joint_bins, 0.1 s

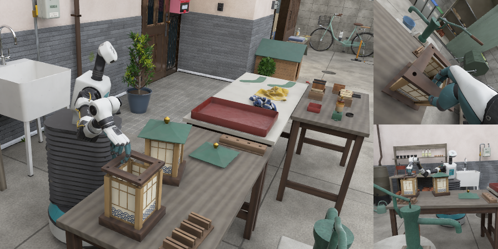R joints 79 65 66 39 -102 -17, 442 -720 1022, -5 -13 -99, 95 -31 0, 30, tips 14 24 124, 24 69 125, 6 70 125, -10 38 58, -22 42 51. Torso joints 163. Base. Camera 836 -1943 1758, -9 91 -40, 99 14 8

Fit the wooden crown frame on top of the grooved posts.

122 131 131 134 131 131 40 128 128 128 128 128 128 128 128 128 128 128 128 128 128 128 128 128 128 128
